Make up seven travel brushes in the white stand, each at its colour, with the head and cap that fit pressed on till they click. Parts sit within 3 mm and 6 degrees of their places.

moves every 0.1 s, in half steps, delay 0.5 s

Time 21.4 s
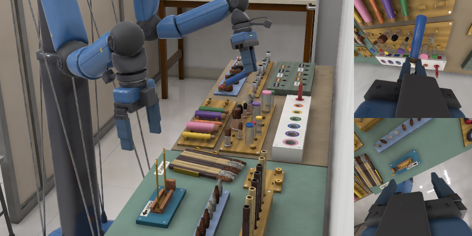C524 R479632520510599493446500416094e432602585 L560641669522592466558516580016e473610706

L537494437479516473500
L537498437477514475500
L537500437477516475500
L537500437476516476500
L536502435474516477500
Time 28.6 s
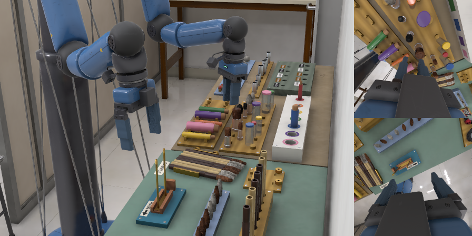C524 R479632520510599493445500416094e432602585 L538656639497600498545500410029e483609694

L471508507503528476500
L471508507503528476500
L471508507500528476500
L473510506498528477500
L474512504497528479500
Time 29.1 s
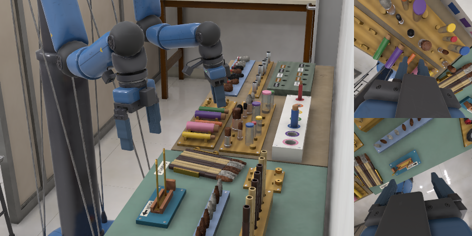C524 R479632520510599493446500416094e432602585 L531659641519598503518500402029e472610703

L480514505495524480500
L486514505495520483500
L491516502498514489500
L496516501499510493500
L499514499
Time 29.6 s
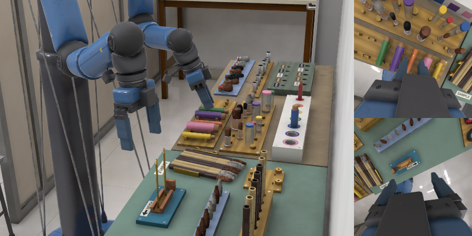C524 R479632520510599493446500416094e432602585 L523661643541591496491500400029e465610717

L500512500
hold
hold
L500500500
hold
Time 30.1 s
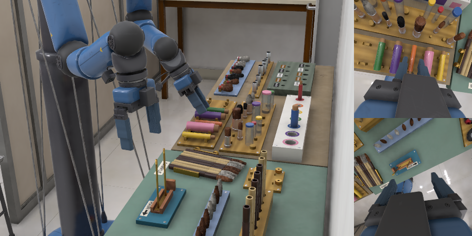C524 R479632520510599493446500416094e432602585 L519665643552584486474500404029e463608727

L500502500
L500512500
L501524499499500499500
L501530499
L500532500
L499528501
L500522500500500500471
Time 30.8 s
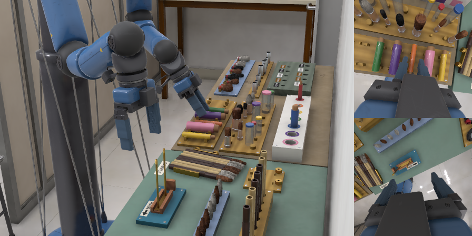C524 R479632520510599493446500416094e432602585 L519667643552584486473500404029e462608727

L500512500
L500506500
L500504500
hold
hold
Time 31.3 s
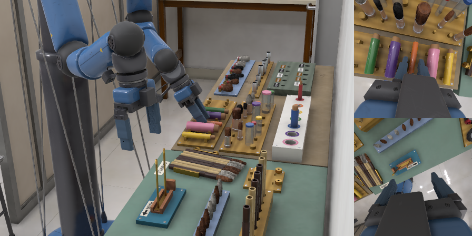C524 R479632520510599493446500416094e432602585 L519675643552584485473500404029e463608726

hold
hold
hold
L500484500500502500500
L500466500501506501500
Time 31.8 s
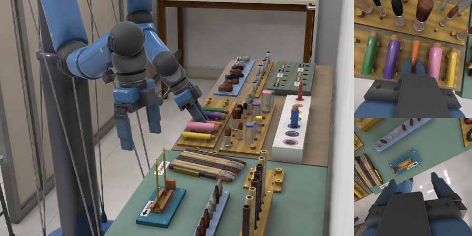C524 R479632520510599493446500416094e432602585 L519677643552584485473500404014e463608725

L501452501503516506500
L503444500505526512500
L504440502506532513500
L505440503506534513500
L510440502509534513500
L515440502511534515500
L527448506512534513500
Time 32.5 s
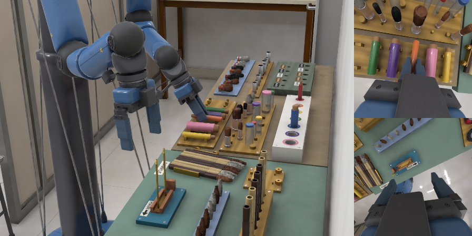C524 R479632520510599493445500416094e432602585 L520670643550585483467500406014e462608727

L538458509512534513500
L546468512514534512500
L552476516515534511500
L554486516515534511500
L554492516518534511500
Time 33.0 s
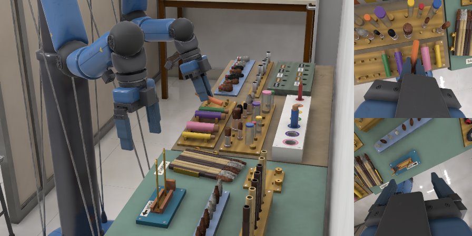C524 R479632520510599493445500416094e432602585 L522654644531592476439500420014e458608723

L557494516519532510500
L557498516521530508500
L554500516521532508500
L552498516519532507500
L552498516521530505500
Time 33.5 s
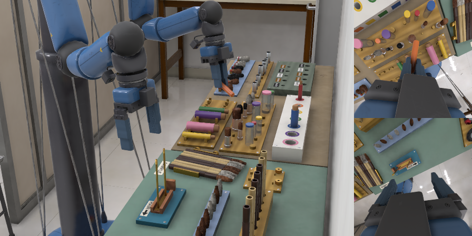C524 R479632520510599493446500416094e432602585 L534646647512597481417500444014e468610708

L552500516524530503500
L552498516524530503500
L552498516525530501500
L552498516524528500500
L550498514526528499500
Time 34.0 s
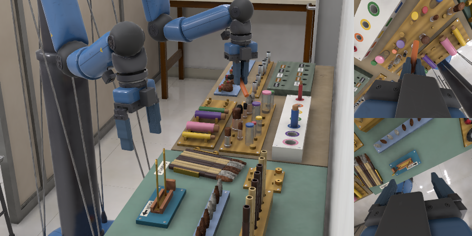C524 R479632520510599493446500416094e432602585 L550645652500600498404499472014e486608696

L550498514526528499500
L549500515526528496500
L547500514524528494500
L549498513526528493500
L549498513525528491500
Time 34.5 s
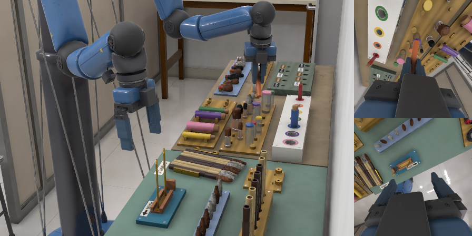C524 R479632520510599493446500416094e432602585 L564645656500598521400500500014e499603687

L547498514523528490500
L547498514525528489500
L547500514526528487500
L546502512525528486500
L546504512522526486500
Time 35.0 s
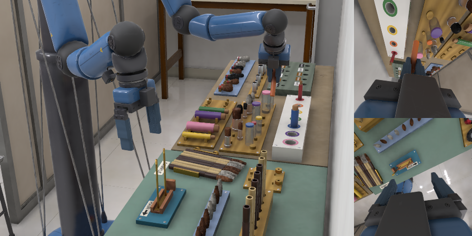C524 R479632520510599493446500416094e432602585 L578645660511590543404500527014e506599681

L545508514521526484500
L540512512522526483500
L525520507518524484500
L511528503514520485500
L501528501509514489500
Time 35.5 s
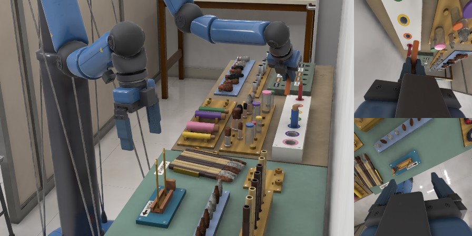C524 R479632520510599493446500416094e432602585 L591645663534575557414500551014e508597678

L500524500506508495500
L500518500503504497500
L500512500
L499508501
L500502500
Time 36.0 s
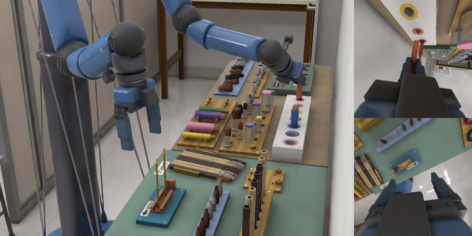C524 R479632520510599493446500416094e432602585 L600650666556558559428500569014e505599679

hold
hold
L499502501
L499508501500498500500
L499518501
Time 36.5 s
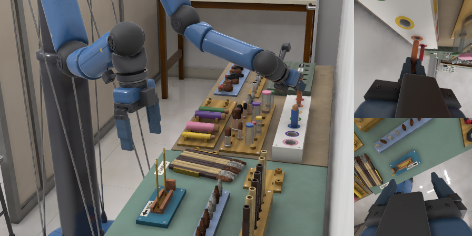C524 R479632520510599493446500416094e432602585 L600655666560555558431500572014e505599679

L500522500
L500514500
hold
hold
L499516501
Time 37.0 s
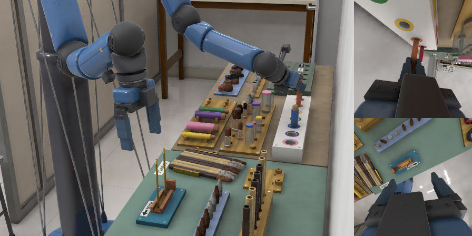C524 R479632520510599493446500416094e432602585 L600656666560555559430500571014e505598679

L500530500
L500528500
L500518500501500501510
L500510500
L500504500
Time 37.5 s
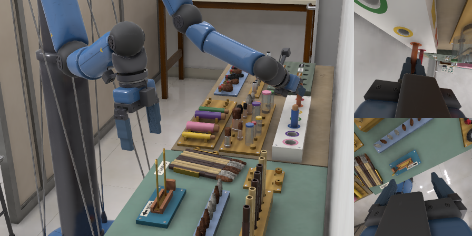C524 R479632520510599493446500416094e432602585 L600659666560555559430500571014e506598678

hold
hold
hold
hold
hold
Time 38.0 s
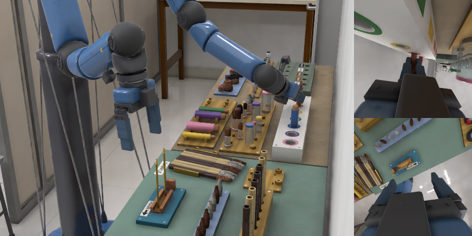C524 R479632520510599493446500416094e432602585 L600665666560554559430500571014e510595675

hold
hold
hold
L493484495
L486470488499500501508
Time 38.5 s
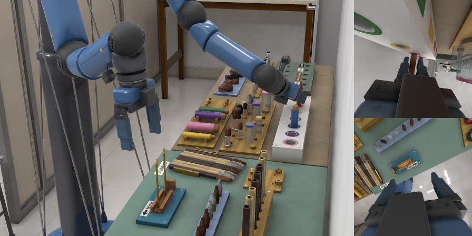C524 R479632520510599493446500416094e432602585 L600665666560554559430500571024e510595675

L482458483494504505500
L480452483488508511500
L475464490483512518500
L470482497482516522500
L469494501482518525500
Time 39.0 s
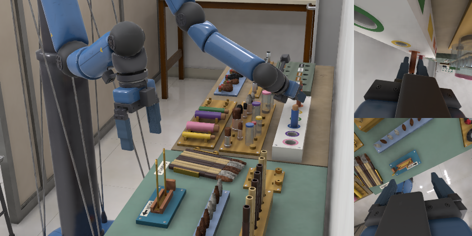C524 R479632520510599493446500416094e432602585 L599662665560555559430500571024e509595676

L466498501480518526500
L463500501480518526500
L462500502483518526500
L460500501484518527500
L459500502486518529500
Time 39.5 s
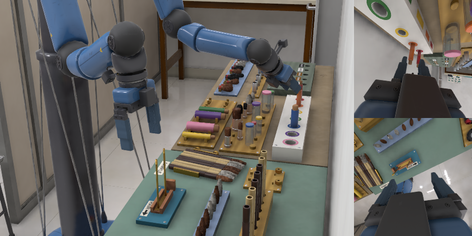C524 R479632520510599493446500416094e432602585 L592654662556570544438500579032e498603684

L457502503487520528500
L456500502487522528500
L455500503490522528500
L453500502490522528500
L452500500491522526500
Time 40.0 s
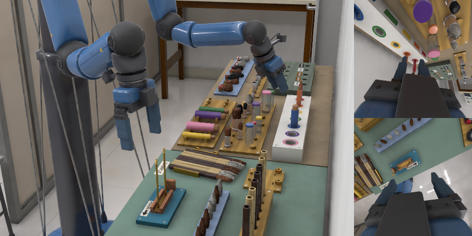C524 R479632520510599493446500416094e432602585 L582654662541589522453500588032e491607692

L449500503494524527500
L446502503496526528500
L445504504497526527500
L443504503497526524500
L442506504499528523500
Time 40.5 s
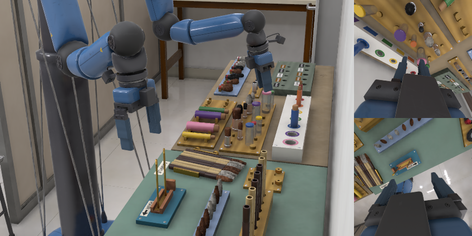C524 R479632520510599493446500416094e432602585 L569654663519598505473500596032e488608697

L439512504500530521500
L442520504500530518500
L455530503502528514500
L469534501502524509500
L480532502501516507500
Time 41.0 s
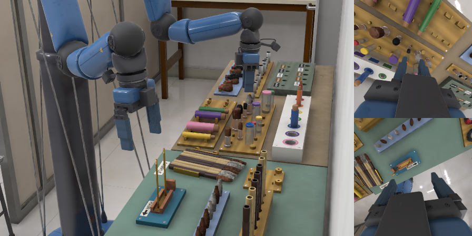C524 R479632520510599493446500416094e432602585 L554655664495600500498500600032e486609699

L489528502501510504500
L496520501500506500500
L499512499
L500504500500500500500
L500500500
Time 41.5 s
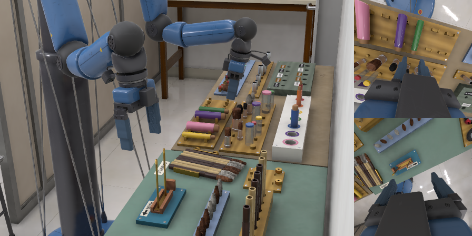C524 R479632520510599493445500416094e432602585 L542662664482598504523500597032e482609700

hold
hold
L500512500500500503500
L500526500503500506500
L501532499503500506500
L500532500501500504500
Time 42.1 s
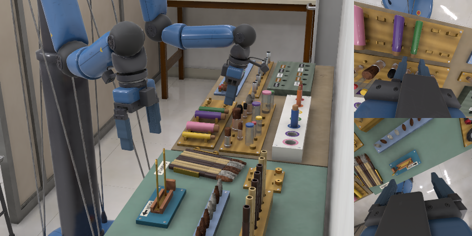C524 R479632520510599493446500416094e432602585 L541666664481598505527500596032e482609700

L500528500500500503500
L500520500500500503468
L500512500500500500500
L499508501
L499504501
